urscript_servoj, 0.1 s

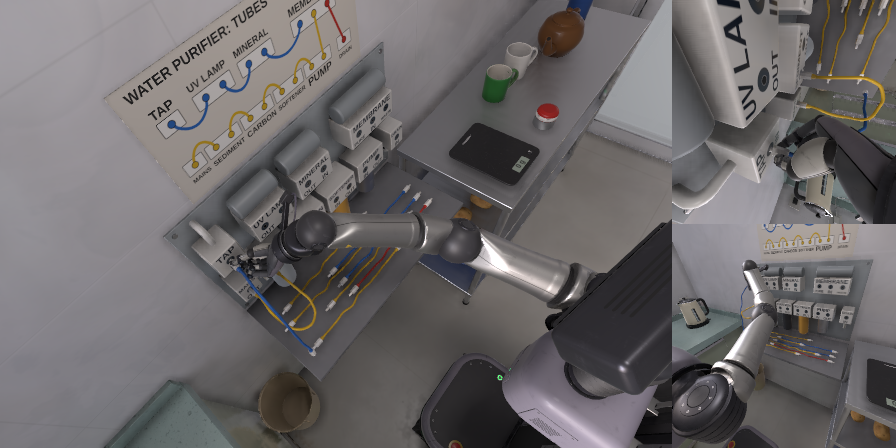R joints 99 -9 122 46 70 62 10, 646 225 1147, 71 71 5, -1 9 -100, 0, tips 8 38 101, 12 57 107, 6 38 53, -8 36 47. Torso joints 673. Base. Camera 211 270 1786, 43 -31 -85, -75 -65 -15
servoj([1.7343, -0.1540, 2.1228, 0.7967, 1.2172, 1.0806, 0.1801])
rq_move(255)
set_thumb([0.008, 0.038, 0.101])
set_index([0.012, 0.057, 0.107])
set_middle([0.006, 0.038, 0.053])
set_ring([-0.008, 0.036, 0.047])
set_torso([0.673])
set_base([0.000, 0.000, 0.0000])

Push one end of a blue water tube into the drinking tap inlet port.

servoj([1.7185, -0.1266, 2.1082, 0.8679, 1.1941, 1.0790, 0.2301])
set_thumb([0.016, 0.063, 0.086])
set_index([0.021, 0.015, 0.084])
set_ring([-0.008, 0.036, 0.048])
set_base([0.000, 0.000, -0.0001])
